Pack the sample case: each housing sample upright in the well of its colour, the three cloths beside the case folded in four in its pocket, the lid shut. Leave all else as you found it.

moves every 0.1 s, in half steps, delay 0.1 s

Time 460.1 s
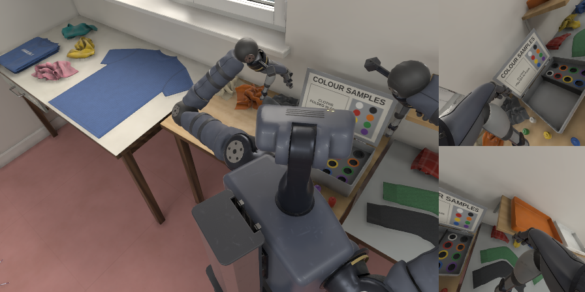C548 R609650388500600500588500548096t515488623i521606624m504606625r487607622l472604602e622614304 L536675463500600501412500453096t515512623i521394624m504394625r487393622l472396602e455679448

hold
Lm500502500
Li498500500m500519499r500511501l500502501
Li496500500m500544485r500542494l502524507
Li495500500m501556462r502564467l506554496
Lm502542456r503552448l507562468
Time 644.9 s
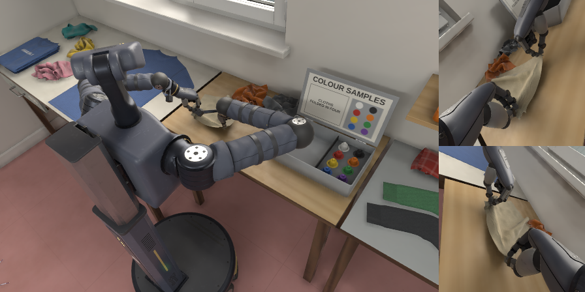C548 R484735488500600500492500600000t515541623i516555624m507545563r490543556l478542551e546675410 L448736517501600500403501476000t517451620i524444624m505445624r490457556l478459551e343688516

R498454479 L501456484499504501500
R498450479 L501454484500504503500
R500452480 L501454484500504503500e507482510
R500450483 L501454484499504501500e507478510
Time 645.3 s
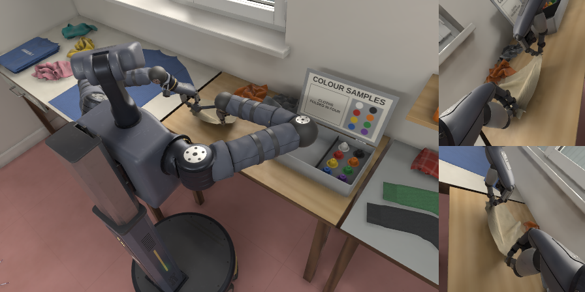C548 R484725483500600500492500600000t515541623i516555624m507545563r490543556l478542551e548670407 L448727513500600500402500479000t517451620i524444624m505445624r490457556l478459551e344686517

R500450483 L501452484e509484508
R500450483500502500500 L501452484500504500500e510490507
R501450484 L503454486e509486508
R501450484500502500500 L501454487500502500500e509484508
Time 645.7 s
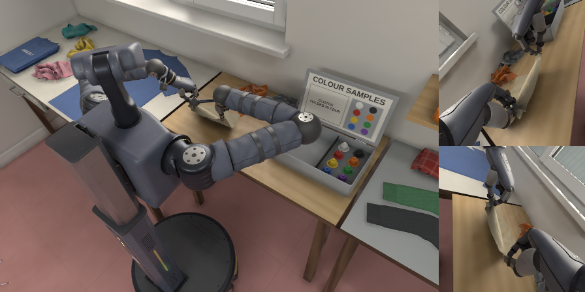C548 R484715480500600500493500600000t515541623i516555624m507545563r490543556l478542551e549664404 L448717510500600500402500481000t517451620i524444624m505445624r490457556l478459551e346682519

R500450486 L501452487500502500500
R500448486500502500500e500462489 L500452486500504500500
R500448486500502500500 L501452487
R501448487497502500500 L501452487500504500500
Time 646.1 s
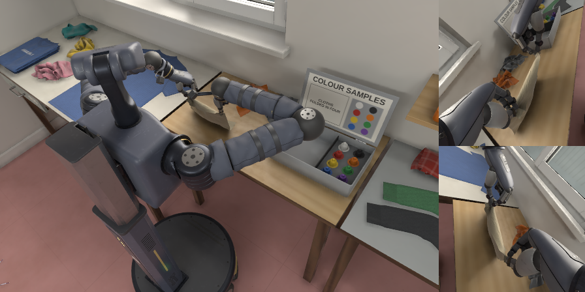C548 R484703476500600500494500600000t515541623i516555624m507545563r490543556l478542551e549655401 L449705507500600500401500483000t517451620i524444624m505445624r490457556l478459551e349678521

R501448487497502500500 L501452487
R503448489500502500500 L500454489499502501500
R501450490500502500500 L500454489499502501500
R500454492500502500500 L501456490500504500500
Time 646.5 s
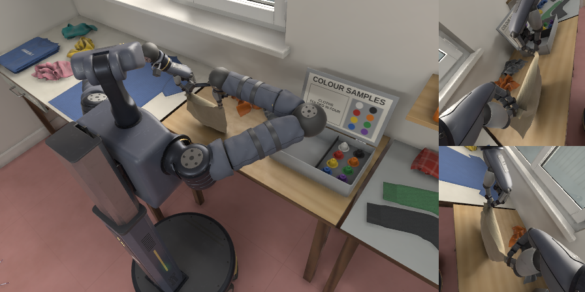C548 R485693474500600500496500600000t515541623i516555624m507545563r490543556l478542551e549651399 L449697505500600500401500485000t517451620i524444624m505445624r490457556l478459551e352676523

R501460493500502500500 L500462492
R501470496500502500500 L499474496
R500482497 L500484497
L501494499
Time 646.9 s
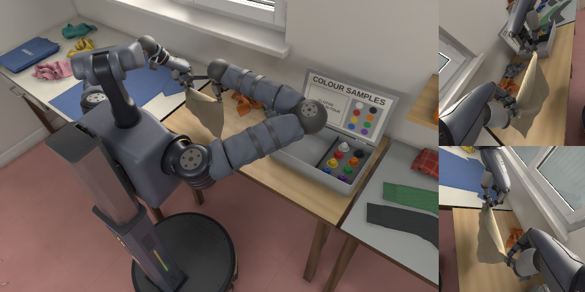C548 R485685473500600500497500600000t515541623i516555624m507545563r490543556l478542551e549647398 L449690503500600500401500486000t517451620i524444624m505445624r490457556l478459551e354673524

R500498500
hold
hold
hold
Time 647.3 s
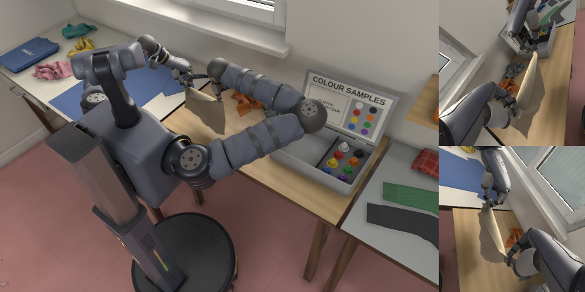C548 R485685473500600500497500600000t515541623i516555624m507545563r490543556l478542551e549646398 L449689503500600500401500486000t517451620i524444624m505445624r490457556l478459551e355673524

hold
hold
hold
hold
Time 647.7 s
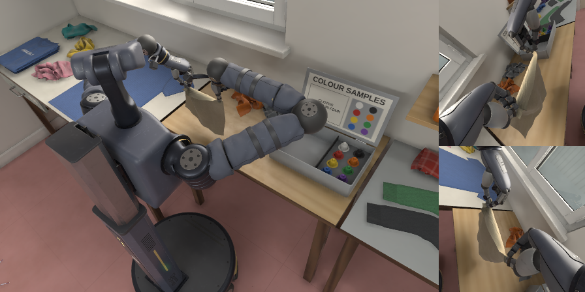C548 R485685473500600500497500600000t515541623i516555624m507545563r490543556l478542551e549646398 L449689503500600500401500486000t517451620i524444624m505445624r490457556l478459551e355673524

hold
hold
hold
hold
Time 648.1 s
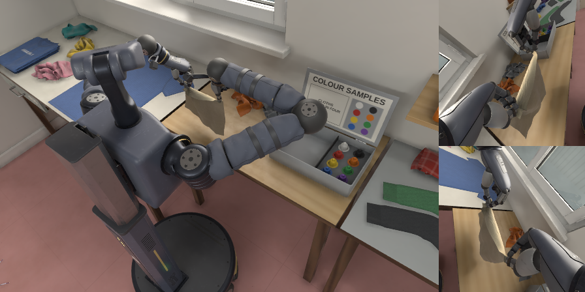C548 R485685473500600500497500600000t515541623i516555624m507545563r490543556l478542551e549646398 L449689503500600500401500486000t517451620i524444624m505445624r490457556l478459551e355673524

hold
hold
hold
hold
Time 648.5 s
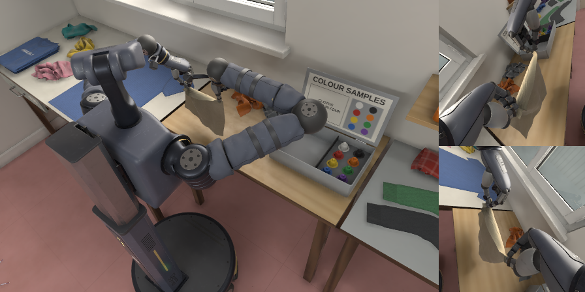C548 R485685473500600500497500600000t515541623i516555624m507545563r490543556l478542551e549646398 L449689503500600500401500486000t517451620i524444624m505445624r490457556l478459551e355673524

R499500499 L497502497
R497500494 L497504494
R493498490 L494510489
R491498486 L493514485
